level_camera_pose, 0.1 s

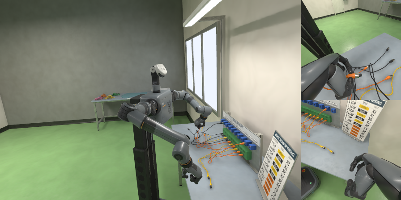R 159 655 900, -26 91 32, 95 31 -10, 12, tips 18 26 107, 26 66 109, 6 44 75, -13 40 67. L 422 676 1683, 35 87 36, 93 -30 -20, 1, tips 17 -33 107, 25 -56 109, 6 -45 64, -14 -43 56. Base. Camera 849, -2 22 98, 100 9 0
R540664475474591532595531490012t500500500i500500500m500500500r500500500 L606669671535587536593470480001t500500500i500500500m500500500r500500500 B500500500

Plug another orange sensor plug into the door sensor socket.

R540664475474591532595531490013m500500499r500500501 L606669671535587536593470480000t503495498i500505497 B500500494
